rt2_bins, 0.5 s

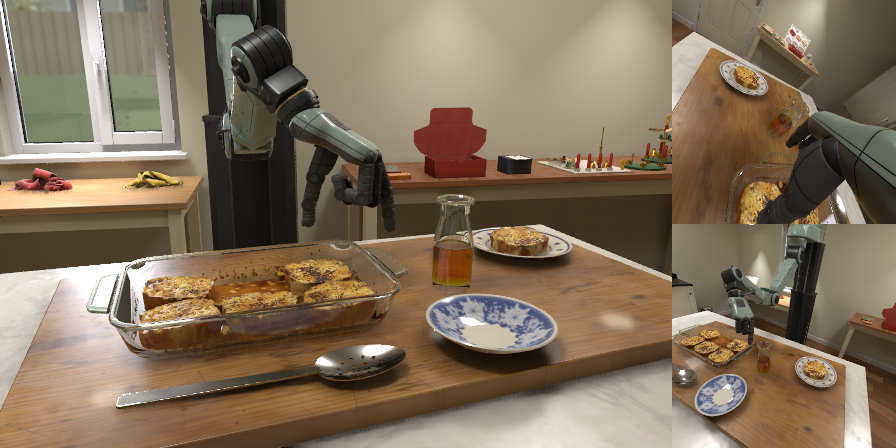R 688 275 132, 5 -1 -100, 23 97 0, 72, tips 19 -6 149, 19 118 150, 8 52 90, -13 48 80. Camera 1440 262 331, -96 -1 -27, -1 100 -1

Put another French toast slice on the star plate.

0 204 71 128 127 124 112 95 128 128 128 128 128 128 128 128 128 128 128 128
